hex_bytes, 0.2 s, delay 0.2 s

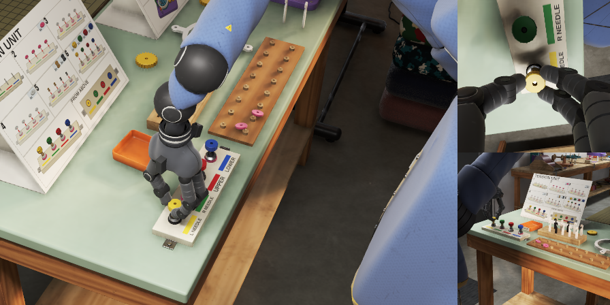R -44 1139 1040, 0 100 0, 82 0 -57, 15, tips 0 -21 176, 15 17 178, -15 16 178. Base. Camera 2071, 4 69 72, 100 -6 0

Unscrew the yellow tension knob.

7FA801800801801324FFA800800800800800800800800800800800800
